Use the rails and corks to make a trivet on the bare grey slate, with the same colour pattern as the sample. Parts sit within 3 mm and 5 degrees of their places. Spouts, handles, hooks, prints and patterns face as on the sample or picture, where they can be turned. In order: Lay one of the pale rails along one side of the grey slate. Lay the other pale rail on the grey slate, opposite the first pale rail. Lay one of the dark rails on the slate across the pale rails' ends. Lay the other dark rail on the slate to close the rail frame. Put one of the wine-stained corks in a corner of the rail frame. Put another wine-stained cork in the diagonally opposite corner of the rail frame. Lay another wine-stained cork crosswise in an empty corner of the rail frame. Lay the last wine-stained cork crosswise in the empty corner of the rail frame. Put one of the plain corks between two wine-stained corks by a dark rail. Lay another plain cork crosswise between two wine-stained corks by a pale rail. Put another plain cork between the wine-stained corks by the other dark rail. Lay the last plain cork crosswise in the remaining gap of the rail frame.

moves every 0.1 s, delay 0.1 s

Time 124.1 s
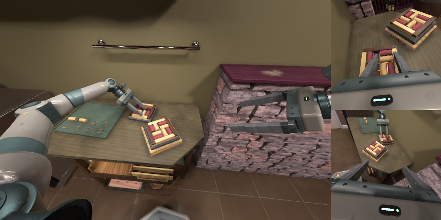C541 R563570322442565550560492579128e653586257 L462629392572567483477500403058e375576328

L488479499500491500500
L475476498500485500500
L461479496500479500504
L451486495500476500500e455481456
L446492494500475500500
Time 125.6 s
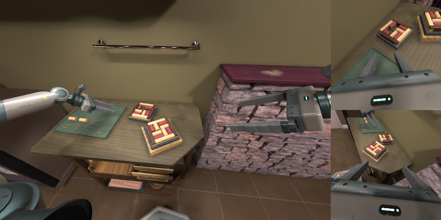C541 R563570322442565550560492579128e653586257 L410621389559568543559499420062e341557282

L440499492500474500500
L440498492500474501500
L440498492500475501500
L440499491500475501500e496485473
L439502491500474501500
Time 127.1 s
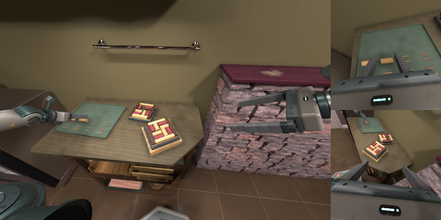C541 R564570322442565550560492579128e653587257 L360630383512569571599500484062e336545260

L501502498
L500506498
L500509498
L501510499
L501507499
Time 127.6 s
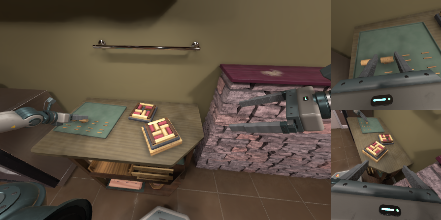C541 R564570322442565550560492579128e653587257 L360632383512569571599500484062e336546260

hold
hold
hold
hold
L500498499500500500481
hold
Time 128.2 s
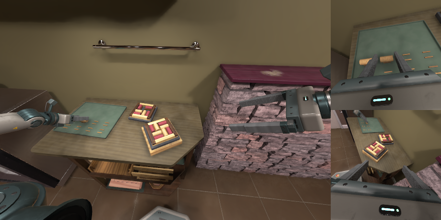C541 R564570322442565550560492579128e653587257 L360634382512569571599500484059e336547261

hold
hold
hold
L501499499500500500490
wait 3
L501490499
L502479499
L508464500
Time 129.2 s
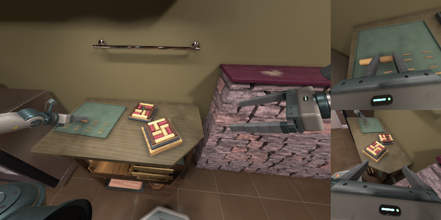C541 R564570322442565550560492579128e653587257 L360633383512570571599500484050e336546261

L518455502500501500500
L536459506
L553471510500502500500
L565484513
L570493514500502500500
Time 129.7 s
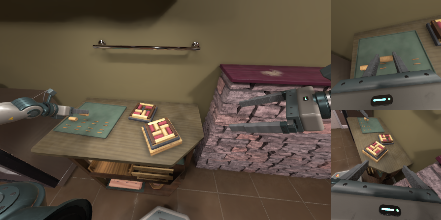C541 R564570322442565550560492579128e653587258 L369620384512570570599500483050e336545260

L572496514
L572497514500502500500
L572497514
L572498514500502500500
L573498515
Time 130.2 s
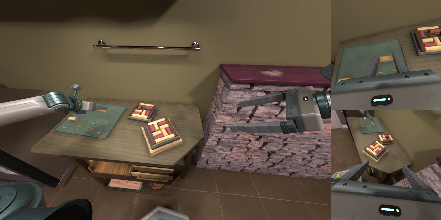C541 R563570322442565550560492579128e653587257 L397618390514570570598500481050e339554276

L573499514
L573498514500501500500e529527560
L573499514500502500500
L573498514
L573498514500502500500
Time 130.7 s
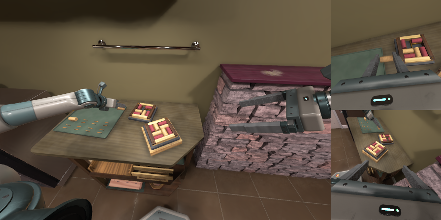C541 R563570322442565550560492579128e653586257 L426618396515571569598500479050e348565298

L572499514
L571500514500501500500e551520556
L567503512e550517550
L559507510500501500500
L543510507
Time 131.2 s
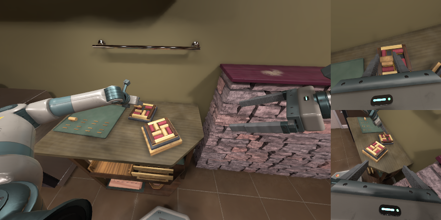C541 R563570322442565550560492579128e653586257 L455618402516571569597500477050e366574321

L527512504
L514510502501501500500
hold
hold
hold
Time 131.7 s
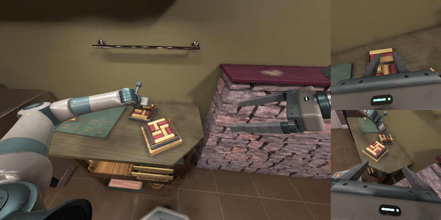C541 R563570322442565550560492579128e653586257 L467623404517571569597500476050e376578328

hold
L500501499500499500500
L500503498
L499506498
L499507498
L501508498
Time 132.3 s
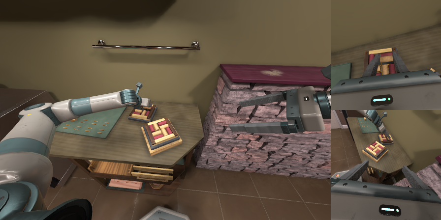C541 R563570322442565550560492579128e653586257 L467624404516571569597500477050e376579328

L502508498
L503508499
L501507499
L500507499
L499506499
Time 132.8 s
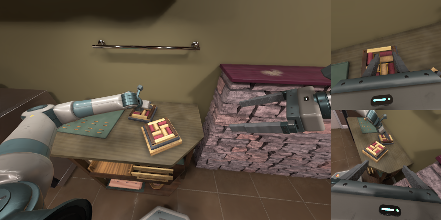C541 R563570322442565550560492579128e653586257 L467627404516571569597500477050e377581328

hold
L500502499
hold
hold
hold
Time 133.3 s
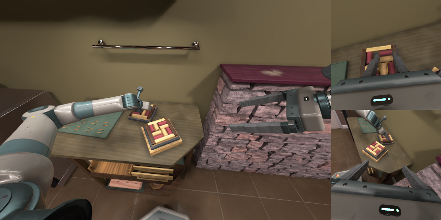C541 R563570322442565550560492579128e653586257 L467629404516571569597500477050e377582328

L499499500500500500510
L499499500500500500508
hold
L500498499
L500497499
L498490498
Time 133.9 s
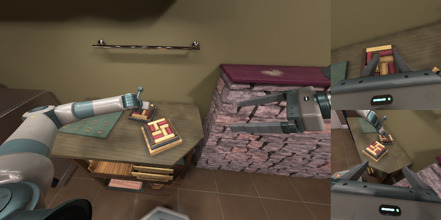C541 R563570322442565550560492579128e653586257 L467630404516571569597500477058e377582328

L492483498
L475477495500499500500
L457477493500499500504e468480477
L441482490e456476464
L432489489500499500500e451477455
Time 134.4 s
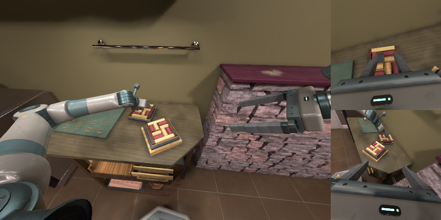C541 R563570322442565550560492579128e653586257 L461624403516571569597500477060e371578324

L428495488500499500500e452477450
L426498488e455476447
L426498488501499500500
L426499488
L426499488500498500500
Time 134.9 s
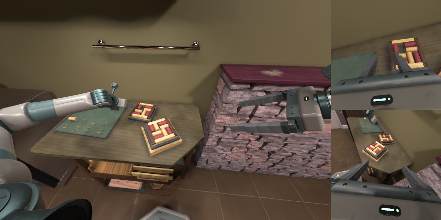C541 R563570322442565550560492579128e653587257 L433621399515570569598500478062e353568305

L426499488500498500500
L426498488
L426498488
L426498488500499500500
L426498488
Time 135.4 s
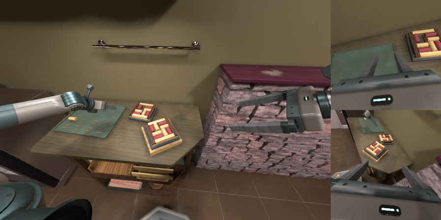C541 R563570322442565550560492579128e653587257 L403621395514570570598500480062e341558283

L426498488501498500500
L426498488
L426498488501498500500
L426499488e496485473
L426500488
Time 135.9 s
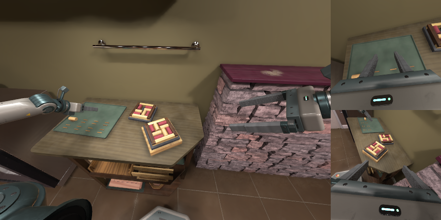C541 R563570322442565550560492579128e653587258 L374621391513570570598500482062e337548267

L427502488501498500500
L434508489
L443515490
L461519494
L477520496500499501500
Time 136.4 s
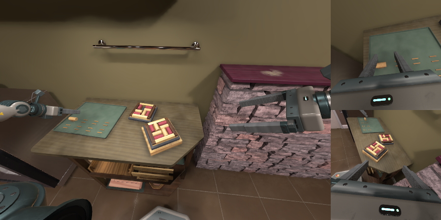C541 R564570322442565550560492579128e653587258 L346624387512569571599499483062e336545260

L490514498
hold
hold
hold
hold
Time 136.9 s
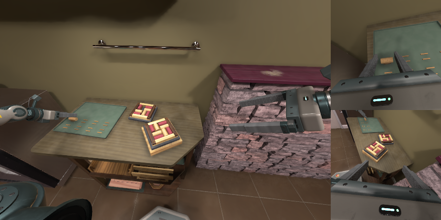C541 R564570322442565550560492579128e653587257 L340630386511570571599500484062e336547261

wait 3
L501498499
hold
L501498499
L501498499
hold
hold
L501502499500501500500
L501507499
L501510499
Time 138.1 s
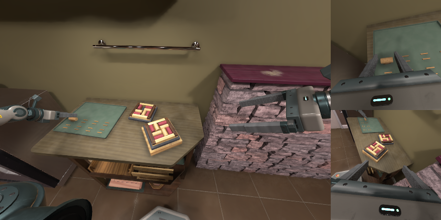C541 R564570322442565550560492579128e653587258 L340630386512570571599500484062e336547261

L500509499
L500506498
L500503498
hold
hold
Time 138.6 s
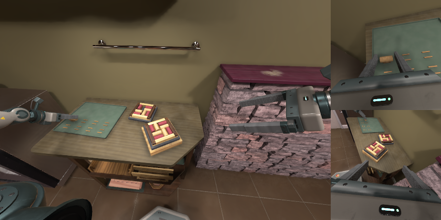C541 R564570322442565550560492579128e653587257 L340634386512570571599500483062e336548262

hold
L501498499500500500481
hold
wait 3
L500499499500500500490
hold
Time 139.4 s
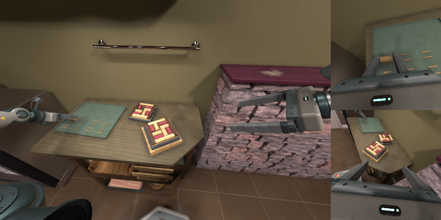C541 R564570322442565550560492579128e653587257 L340634386512570571599500483050e336548262

hold
hold
L501489499
L502479500501501500500
L508464501501506500500
L518455502501511500500
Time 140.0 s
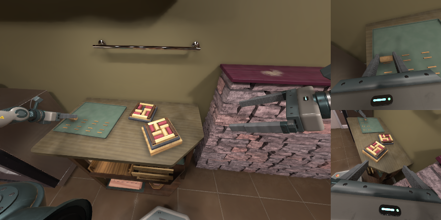C541 R564570322442565550560492579128e653587257 L340632386512570571599500483050e336547261

L536459506500517500500
L551471509500522499500
L562484512500525499500
L567492513501526499500
L568496513501525499500
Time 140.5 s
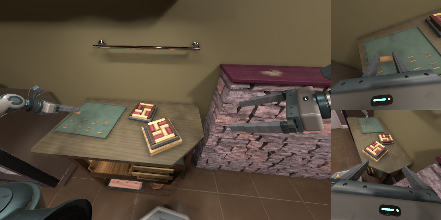C541 R564570322442565550560492579128e653587258 L354619389528570566592499462050e336549262

L569497512501525499500
L569497511501525499500
L568497511501526499500
L568498511500526499500
L567499511500526500500
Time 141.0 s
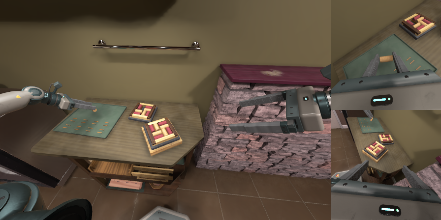C541 R564570322442565550560492579128e653587257 L381618394550569553573499432050e339554275

L567499511500525500500
L566499510501525500500e521514551
L566498510501525499500
L566497510501525499500
L566498510501525499500
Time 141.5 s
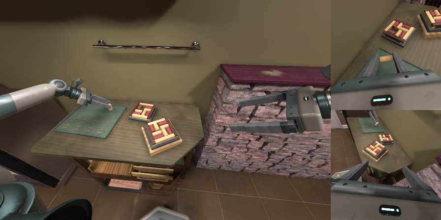C541 R563570322442565550560492579128e653587257 L408618399566568532545499411050e346561294

L566498510500525500500
L565498509500525500500
L565498509500525500500
L564499509501525499500
L563500509501525499500
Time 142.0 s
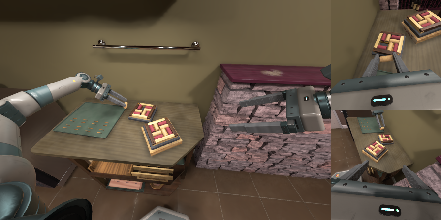C541 R563570322442565550560492579128e653586257 L434618403573568507511499401050e361566316

L559503508501523499500
L552507507501520500500e557505545
L539511505501515500500
L525512503501510500500
L513509501
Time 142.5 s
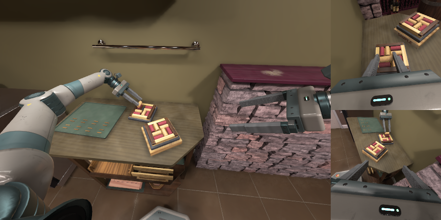C541 R563570322442565550560492579128e653586257 L456620406573567485480500402050e382569334

L505505500500502500500
hold
hold
hold
hold
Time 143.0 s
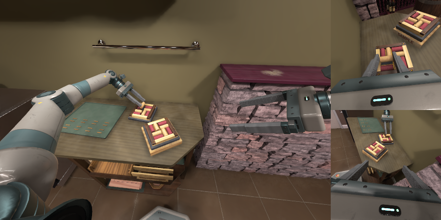C541 R563570322442565550560492579128e653586257 L459623407572567482476500403050e386570337

hold
L500499498
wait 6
L499501500
L499503500
L499506500
L500507500
L500508501
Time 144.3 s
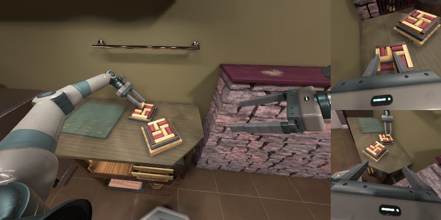C541 R563570322442565550560492579128e653586257 L459624407572567482476500403050e387571337

L501507501
L501507501
L501507500
L500507499
L499506499
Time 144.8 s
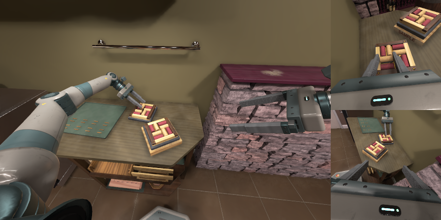C541 R563570322442565550560492579128e653586257 L459627408572567482476500403050e388573338

hold
L500501499
hold
hold
L500499498500500500510
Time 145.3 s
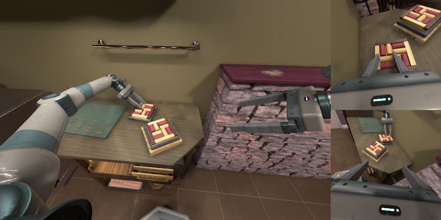C541 R563570322442565550560492579128e653586257 L459629408572567482476500403050e388573338

L500499498500500500508
hold
hold
L500494499
L500486499
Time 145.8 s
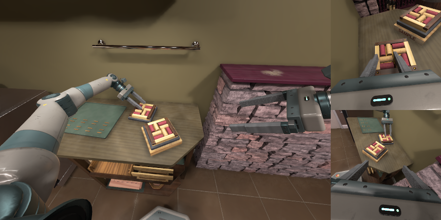C541 R563570322442565550560492579128e653586257 L459629408572567482476500403058e388573338

L498471498
L494455495
L488446490500500500540
L483445486500500500540
L481454484500501500530
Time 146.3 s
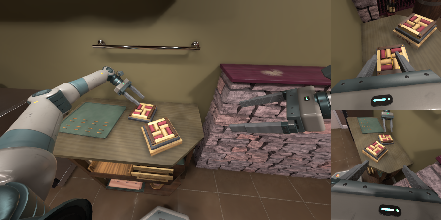C541 R563570322442565550560492579128e653586257 L457615406572567482476500403085e385568336

L483466486
L488478490
L493488494
hold
hold
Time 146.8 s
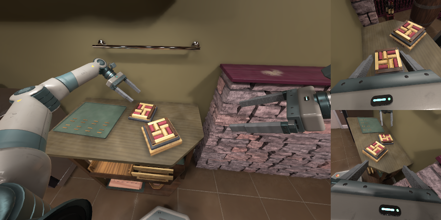C541 R563570322442565550560492579128e653586257 L451604402572567482476500403100e378563333

hold
hold
hold
hold
hold
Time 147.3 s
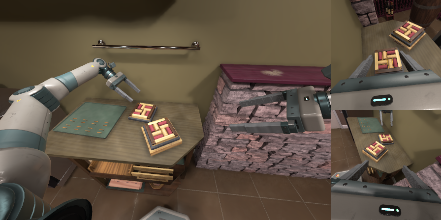C541 R563570322442565550560492579128e653586257 L451604402572567482475500403100e378563333

hold
hold
hold
hold
hold
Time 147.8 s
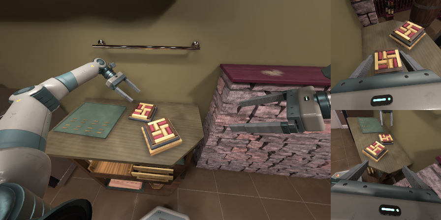C541 R563570322442565550560492579128e653586257 L451604402572567482475500403100e378563333

done
